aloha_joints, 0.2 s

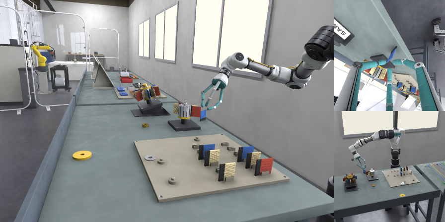R joints 133 132 -119 124 98 -71 -131, 374 -509 916, 58 41 -71, -59 81 -1, 23, tips 0 -18 200, 15 9 200, -15 9 199. Torso joints 343. Base. Camera 809 557 1179, -20 -95 -25, -98 20 4
[2.317, 2.308, -2.075, 2.162, 1.712, -1.246, -2.291, 0.13, 0.000, -0.018, 0.200, 0.015, 0.009, 0.200, -0.015, 0.009, 0.199, 0.343, 0.000, 0.000, 0.000]

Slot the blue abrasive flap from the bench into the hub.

[2.315, 2.314, -2.107, 2.147, 1.700, -1.224, -2.315, 0.13, 0.000, -0.018, 0.200, 0.015, 0.009, 0.200, -0.015, 0.009, 0.199, 0.343, 0.000, 0.000, 0.000]
